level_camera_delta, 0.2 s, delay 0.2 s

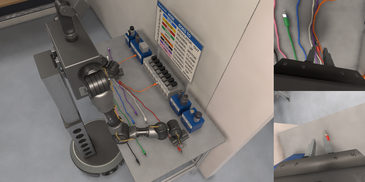R 297 1373 540, 39 91 -17, -85 28 -44, 26. L -145 1375 1097, 10 95 29, 97 -16 19, 26. Base. Camera 1437, 0 82 58, 100 0 0

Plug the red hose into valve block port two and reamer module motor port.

R498505499498499503500 L500500500 B500500500
